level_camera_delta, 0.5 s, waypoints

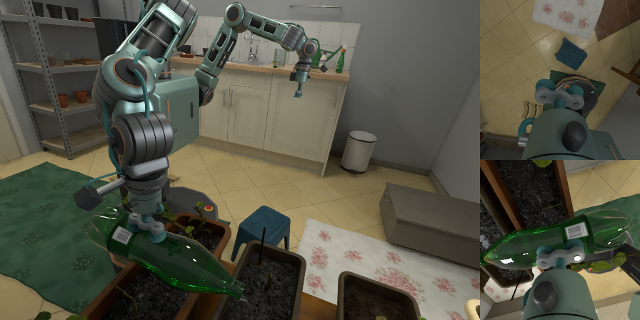R -150 322 330, -10 99 4, -92 -11 37, 0. L 273 197 1065, 0 100 0, -38 0 -93, 40. Camera 1088, 3 45 89, 100 -7 0

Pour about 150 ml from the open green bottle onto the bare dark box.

R500498500499500501500 L500500500
